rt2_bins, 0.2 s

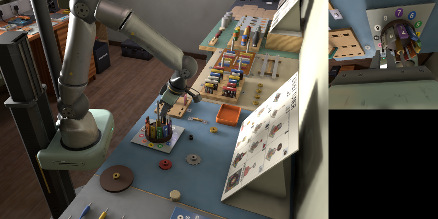R 383 15 86, -35 14 -93, -36 -93 -1, 15. Base. Camera 433 -862 703, -5 82 -57, 100 5 -1

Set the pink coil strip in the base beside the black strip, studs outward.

0 129 131 146 128 128 142 221 128 128 128
